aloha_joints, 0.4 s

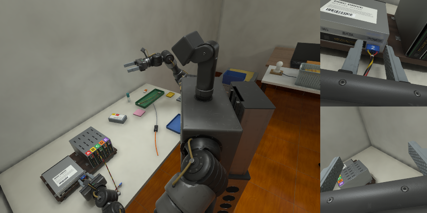R joints 9 62 45 128 -63 4 -81, 482 -438 428, 88 48 -7, 47 -88 -7, 110. L joints 55 39 -102 101 34 -28 -121, 627 123 57, 84 -50 -21, -51 -86 -1, 36. Torso joints 692. Base. Camera 140 515 813, 12 -80 -59, -99 -11 -6
[0.967, 0.680, -1.787, 1.757, 0.590, -0.481, -2.106, 0.33, 0.153, 1.089, 0.791, 2.228, -1.102, 0.065, -1.420, 1.00, 0.692, 0.000, 0.000, 0.000]

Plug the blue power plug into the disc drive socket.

[1.033, 0.796, -1.763, 1.990, 0.546, -0.596, -2.133, 0.33, 0.153, 1.089, 0.792, 2.228, -1.102, 0.065, -1.419, 1.00, 0.692, 0.000, 0.000, 0.000]
